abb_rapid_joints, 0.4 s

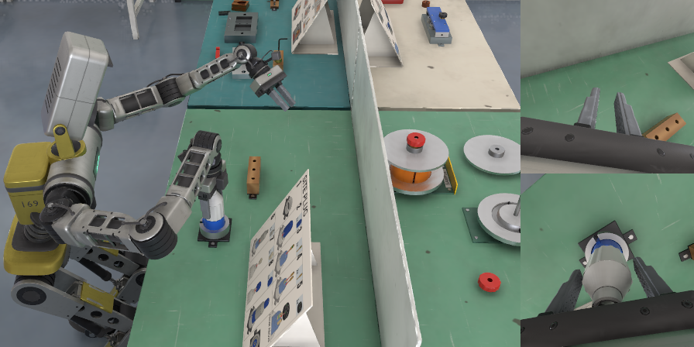R joints 108 36 -87 100 -73 100 -88, 423 -130 101, 0 0 -100, 44 90 0, 74. L joints 84 32 -42 55 -95 74 -31, 680 212 181, 57 -59 -57, -72 -70 0, 23. Torso joints 241. Base. Camera 442 -1343 1214, 7 76 -64, 99 -11 -2
T_ROB_R: MoveAbsJ [107.6,36.0,-87.0,100.1,-73.4,100.2,-87.8], vmax, fine, tool0;
T_ROB_R: g_MoveTo 74.4;
T_ROB_L: MoveAbsJ [83.7,31.7,-42.2,54.9,-94.8,73.6,-30.6], vmax, fine, tool0;
T_ROB_L: g_MoveTo 23.0;
Set_torso [240.8];
Set_base [0.0,0.0,0.0];

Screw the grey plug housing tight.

T_ROB_R: MoveAbsJ [107.3,36.0,-86.5,100.0,-73.6,100.5,-104.2], vmax, fine, tool0;
T_ROB_R: g_MoveTo 53.4;
T_ROB_L: MoveAbsJ [83.6,31.7,-42.2,55.0,-94.8,73.5,-30.5], vmax, fine, tool0;
Set_base [-0.2,0.0,0.0];
